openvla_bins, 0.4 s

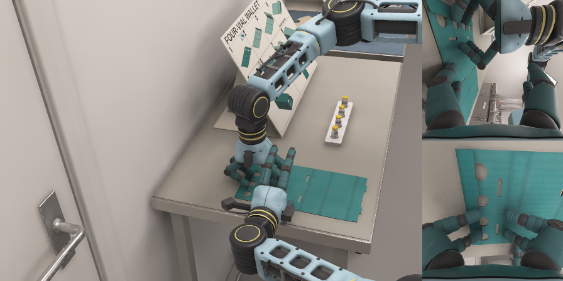R 110 104 1173, 15 82 55, 92 8 -37, 30, tips 19 -23 108, 19 23 109, -19 23 109, -19 -23 108. L 147 80 1066, 36 -49 79, -5 -86 -51, 112, tips 19 66 131, 19 -66 131, -19 -66 131, -19 66 131. Base. Camera 765, -8 -81 -57

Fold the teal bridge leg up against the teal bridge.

113 121 130 125 132 122 70 128 128 128 128 128 128 128 128 128 128 128 128 128 128 128 128 128 128 255 128 128 128 128 128 128 128 128 128 128 128 128 128 128 128
